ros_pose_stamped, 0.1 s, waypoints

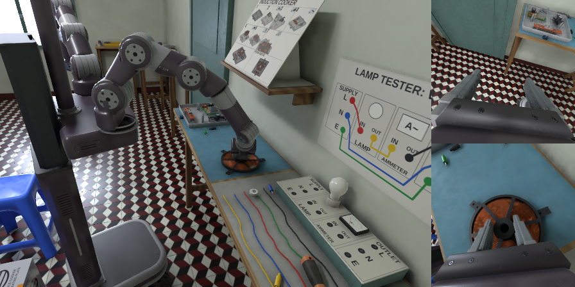R 507 -320 38, 38 49 -79, 79 -61 0, 43. L 216 504 141, 74 -13 -66, -19 -98 -2, 94. Base. Camera -140 -994 603, 53 70 -49, 81 -58 5
right_pose: {position: {x: 0.5065, y: -0.3204, z: 0.0378}, orientation: {x: -0.849, y: -0.416, z: -0.294, w: 0.142}}
right_gripper: {position: 0.0435}
left_pose: {position: {x: 0.2158, y: 0.5040, z: 0.1413}, orientation: {x: 0.906, y: -0.088, z: 0.413, w: 0.031}}
left_gripper: {position: 0.0940}
base: {forward: 0.0000, left: 0.0000, turn_left: 0.000}

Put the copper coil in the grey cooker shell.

right_pose: {position: {x: 0.5059, y: -0.3206, z: 0.0771}, orientation: {x: -0.849, y: -0.417, z: -0.294, w: 0.139}}
right_gripper: {position: 0.0334}
left_pose: {position: {x: 0.2156, y: 0.5040, z: 0.1413}, orientation: {x: 0.906, y: -0.088, z: 0.413, w: 0.031}}
base: {forward: 0.0000, left: -0.0002, turn_left: 0.000}
